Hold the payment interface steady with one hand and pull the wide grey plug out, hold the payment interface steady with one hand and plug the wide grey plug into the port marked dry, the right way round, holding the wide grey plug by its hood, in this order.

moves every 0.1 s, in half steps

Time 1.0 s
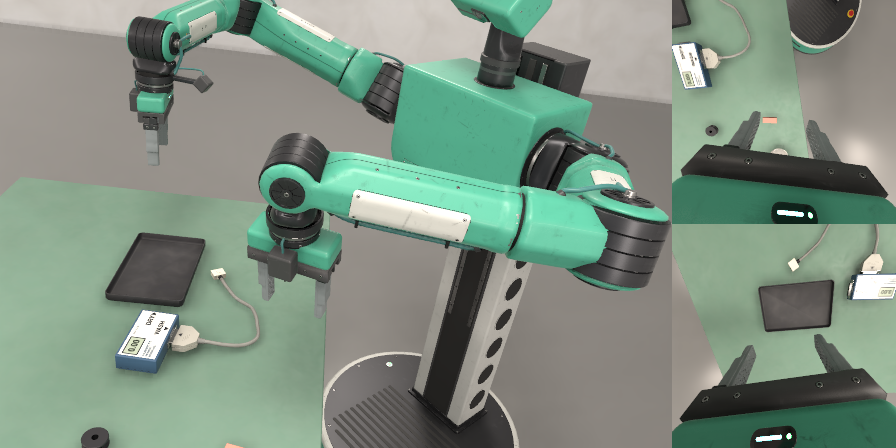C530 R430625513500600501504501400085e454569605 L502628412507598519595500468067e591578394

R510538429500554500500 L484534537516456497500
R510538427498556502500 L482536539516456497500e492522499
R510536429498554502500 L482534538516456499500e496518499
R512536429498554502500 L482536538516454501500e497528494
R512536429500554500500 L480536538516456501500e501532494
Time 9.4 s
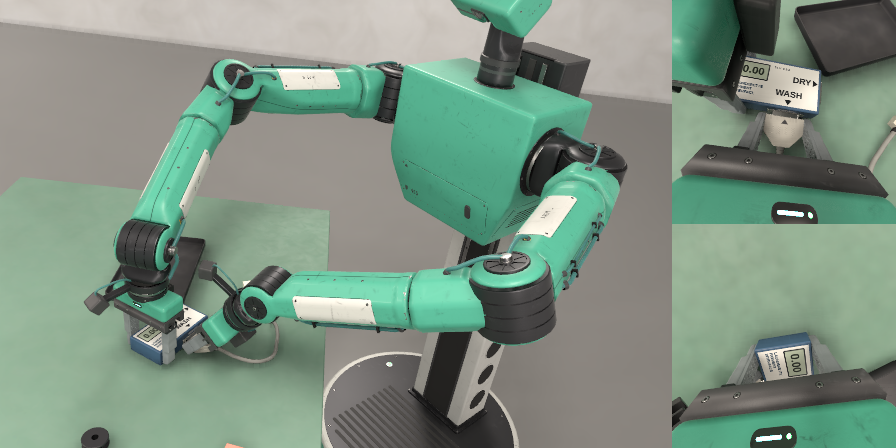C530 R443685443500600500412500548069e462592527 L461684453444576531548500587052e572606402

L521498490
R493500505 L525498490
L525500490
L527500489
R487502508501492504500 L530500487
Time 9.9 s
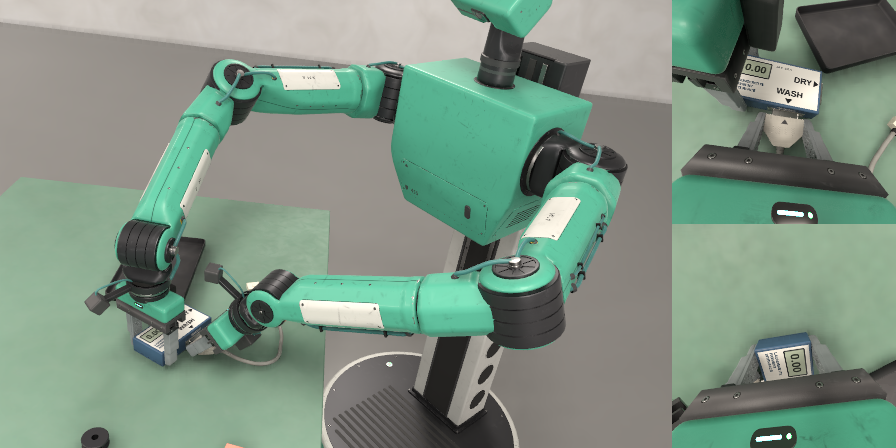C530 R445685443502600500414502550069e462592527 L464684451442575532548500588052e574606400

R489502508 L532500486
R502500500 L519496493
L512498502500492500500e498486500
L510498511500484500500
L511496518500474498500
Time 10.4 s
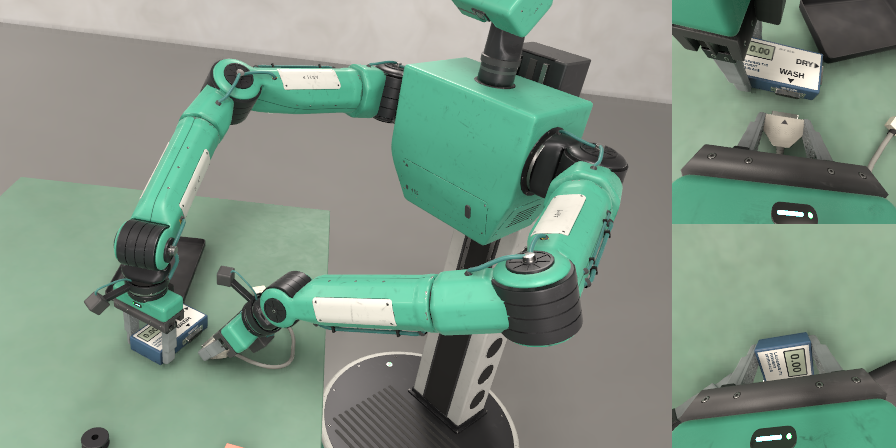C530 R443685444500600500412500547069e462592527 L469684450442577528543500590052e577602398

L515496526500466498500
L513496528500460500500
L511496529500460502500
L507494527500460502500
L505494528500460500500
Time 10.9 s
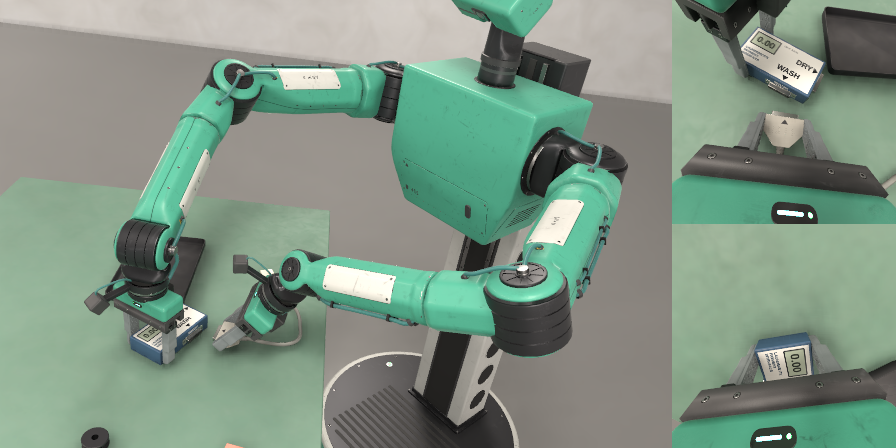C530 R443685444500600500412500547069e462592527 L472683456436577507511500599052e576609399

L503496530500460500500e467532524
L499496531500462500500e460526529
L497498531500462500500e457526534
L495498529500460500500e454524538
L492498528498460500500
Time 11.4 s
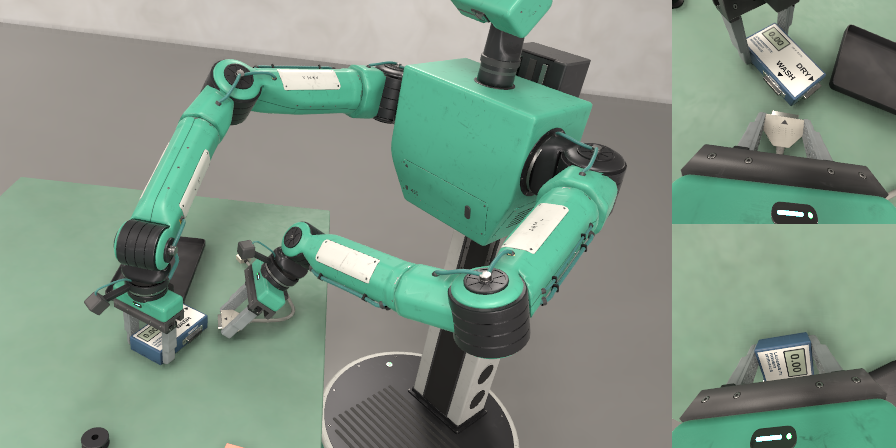C530 R443685444500600500412500547069e462592527 L471683464438577485475499597052e566617407

L491500528498462500500
L488500526500462500500
L486500525500460500500
L484500523500460500500
L481500521500462500500
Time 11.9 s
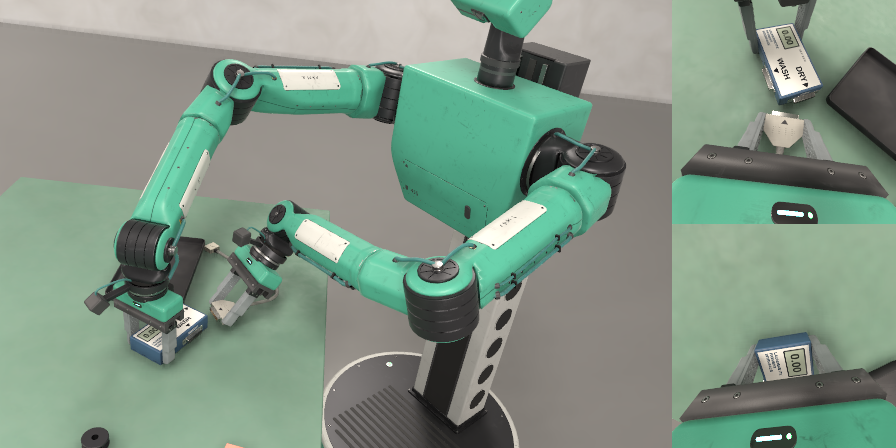C530 R443685444500600500412500547069e462592527 L468683470446577465446500584052e554623420

L481502519500462500500
L479502518500460500500e456514564
L476500514500460500500e460512564
L478500512500462500500e466512561
L483502509500470500500e474510549
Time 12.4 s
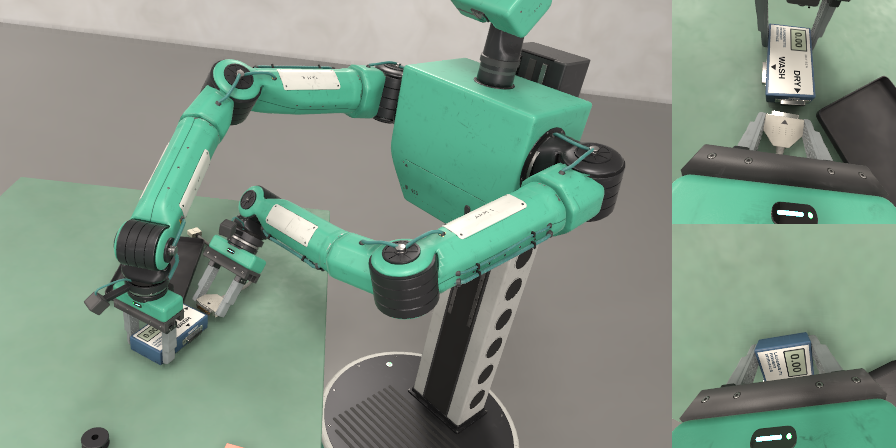C530 R443685444500600500412500547069e462592527 L461684475464577448418500557052e543627436

L488500504498478502500
L494498501
L498498500500496500500
hold
hold
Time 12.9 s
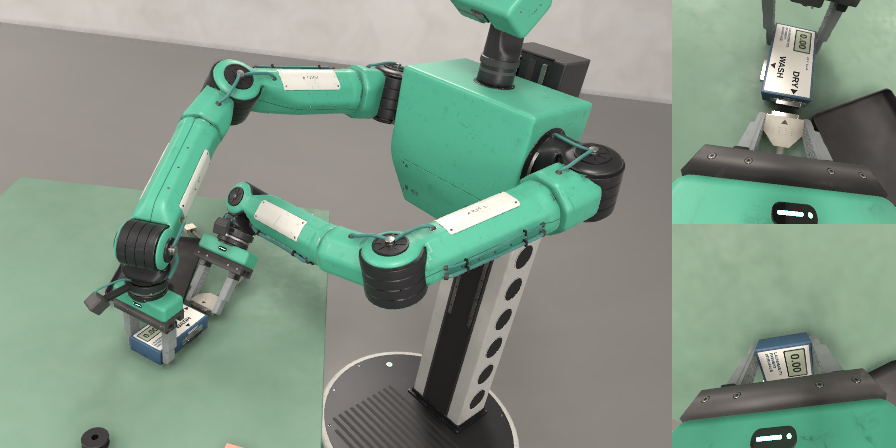C530 R443685444500600500412500547069e462592527 L459684475470577444412500548052e540627441

hold
hold
L504498497
hold
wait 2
L497498496498498502500
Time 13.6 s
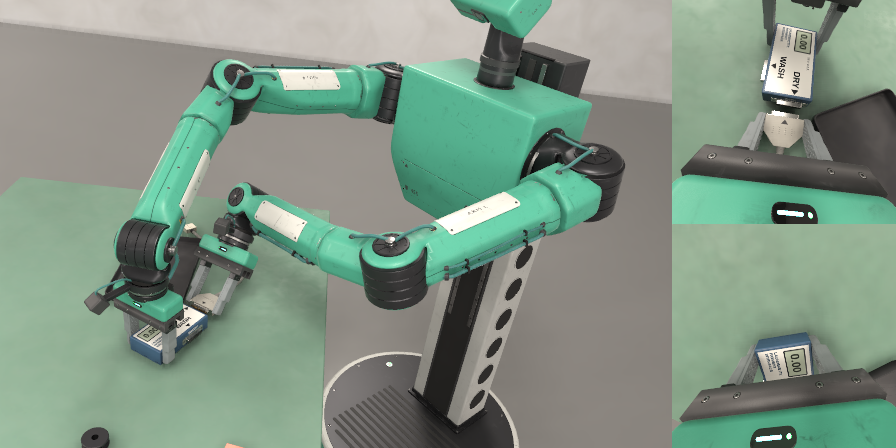C530 R443685444500600501412500547069e462592527 L459684475469577444412500548052e540627441

L493498493
L492498489
L496498488
L498498488498498500500
R504502501 L498498490
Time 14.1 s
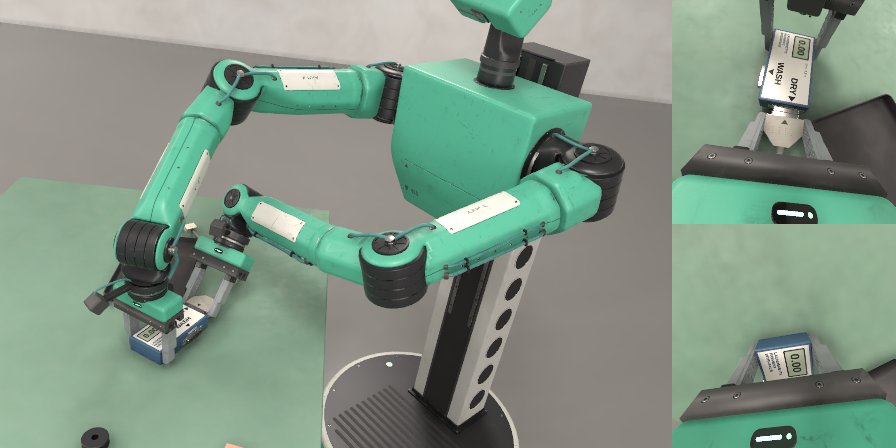C530 R443685443500600500412500547069e462593527 L457684473470576443412500547052e540627441

R505502505502500500500 L498498486
R508504509504500499500 L497498480498498502500
R510506512506500497500 L494498475494498503500
R515508516 L493498469
R515508518508500497500 L492498465494496503500
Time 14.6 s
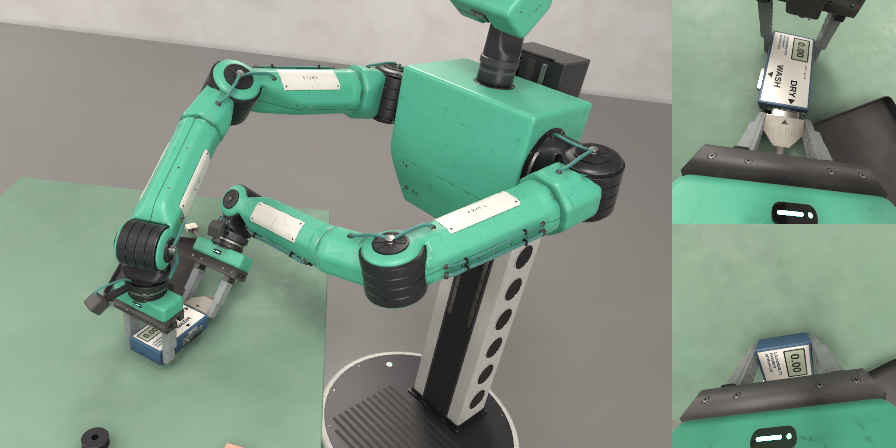C530 R443685443500600500412500547069e462592527 L457684472469576443412500548052e540627441

R517510519 L491498461
R517510519510500496500 L492498463492496503500
L492498467
R511506514506500497500 L496498476494496503500
R505504507502500500500 L498498488496498503500
R503502504500500500500 L501498496498500502500
R500500502 L503498504500500500500
R500500500498500500500
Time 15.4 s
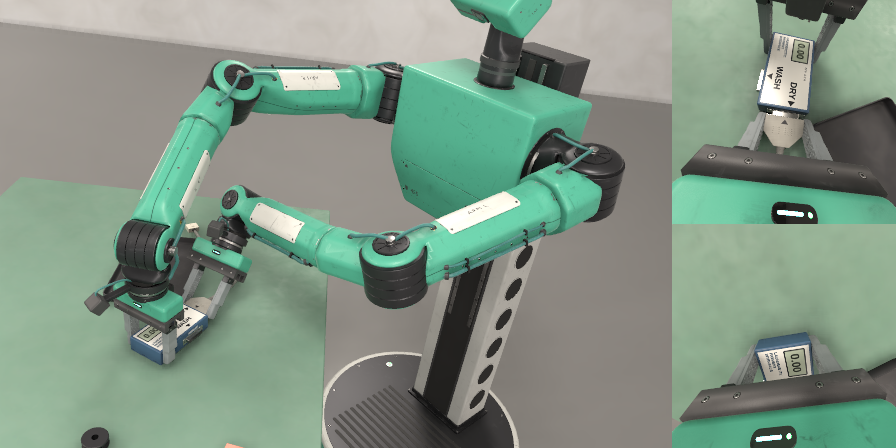C530 R443685443500600501412500547069e462593527 L456684472470576443412500547052e540627441

hold
L505500503
hold
R502500500498500500530 L505500503502500500528
L502500502
L502500500500500500500
L502498498
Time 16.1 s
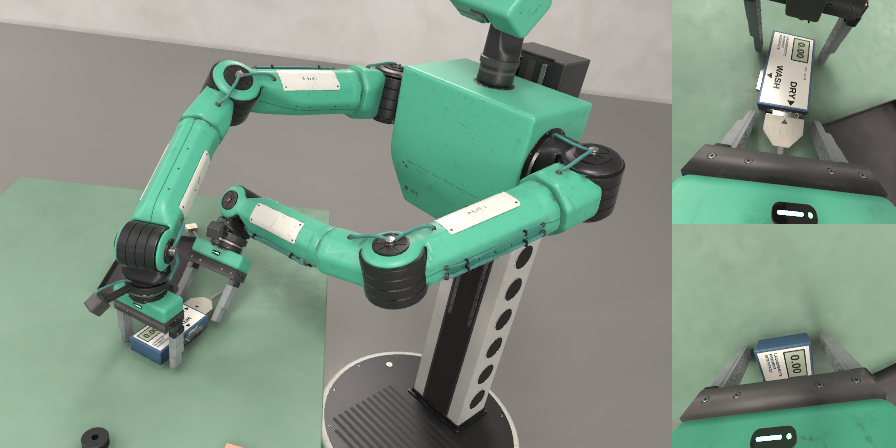C530 R443685443500600500412500547099e462593527 L456685472470576443412500547080e540627441

R502494500 L504494499
R502486502 L509488505
R502476502 L513480508500502500500
R503462504 L524472510500506500500e501472484
R501450506 L537466506500508502500e507458468
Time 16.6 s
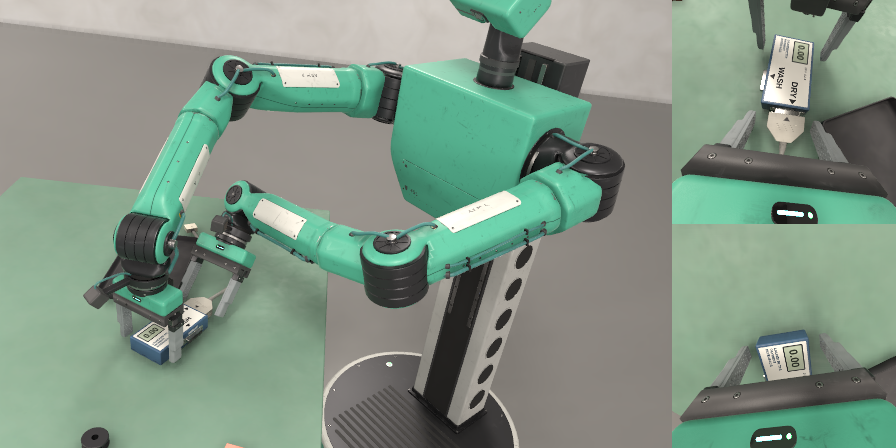C530 R443681444500600500412500547099e462590529 L459681473468576443413500549080e541624439

R500436514 L552462497500512500500e518458452
R499430520 L561460492500516500500
R495430531e493454530 L568462484500520500500
R493436540 L567466479500520500500
R494450537 L556474480500516498500
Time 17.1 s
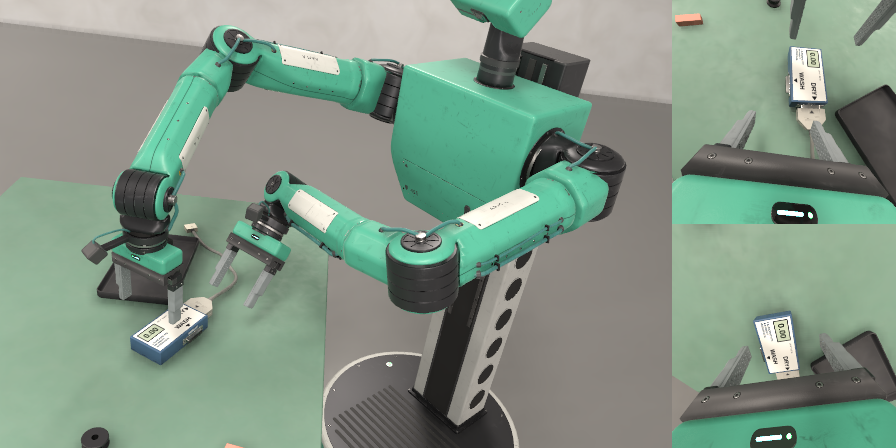C530 R442664450500600500412500547099e460577537 L474672470459576449421500562080e549615424

R495466531 L540480485500512498500
R497484519 L521490492
R501494508
hold
hold
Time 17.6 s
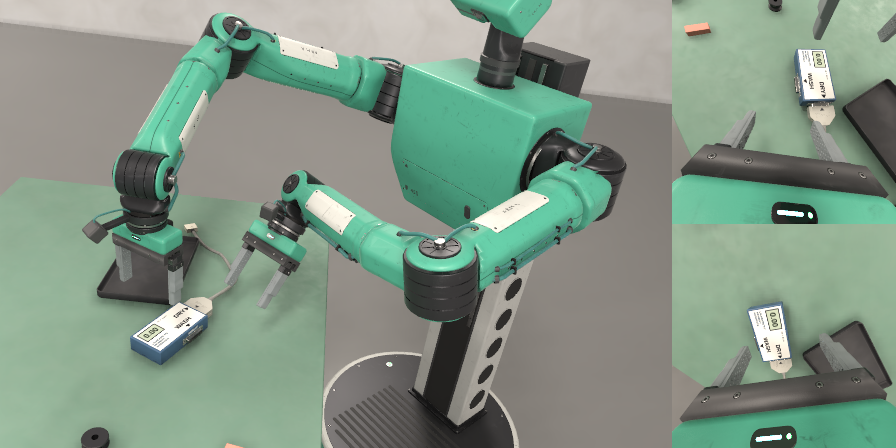C530 R441660454500600500412500547099e458574542 L479669468457576451425500566080e553613419

hold
L504498499
R502498500
R504498497
hold
L502498502
hold
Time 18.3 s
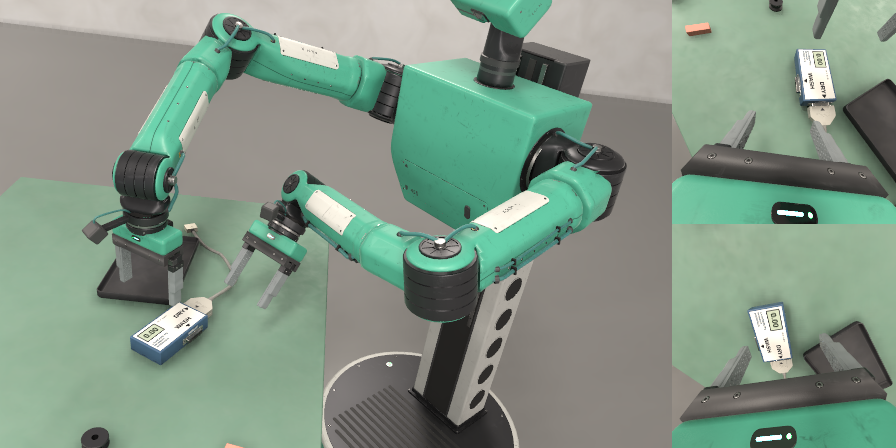C530 R441660454500600500412500547099e458574541 L479669468458576451425500566080e553613419

hold
hold
hold
hold
hold
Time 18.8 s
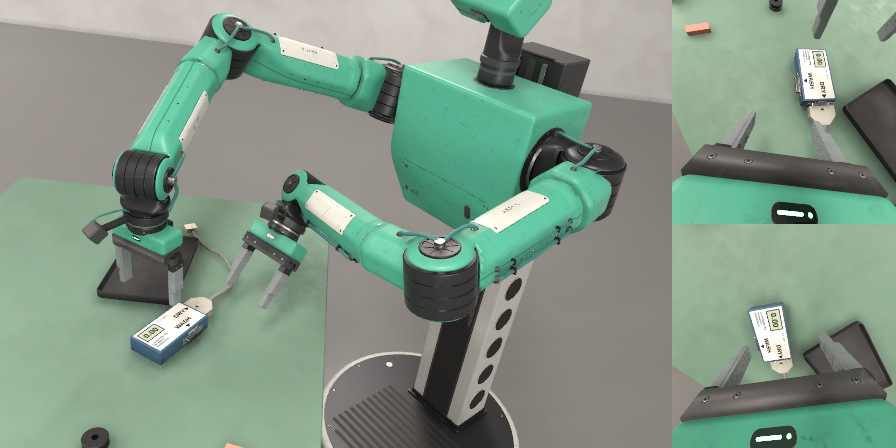C530 R441660454500600500412500547099e458574541 L479669468458576451425500566080e553613419

hold
hold
hold
hold
hold
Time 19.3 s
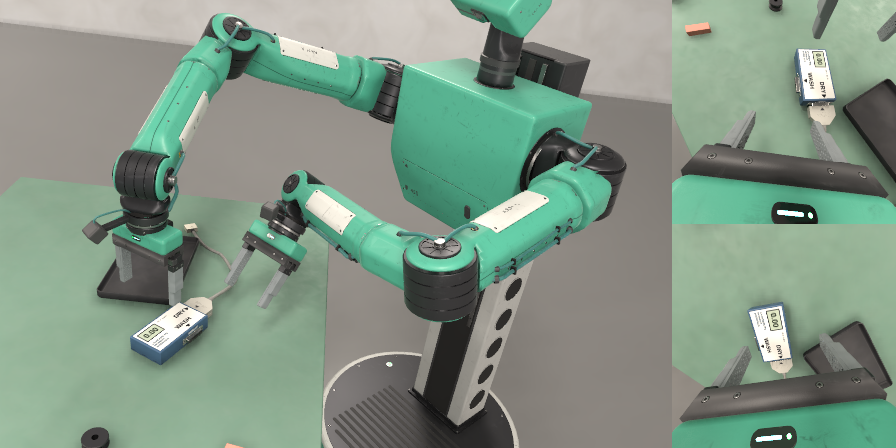C530 R441660454500600500412500547099e458574541 L479669468458576451425500566080e553613419

done
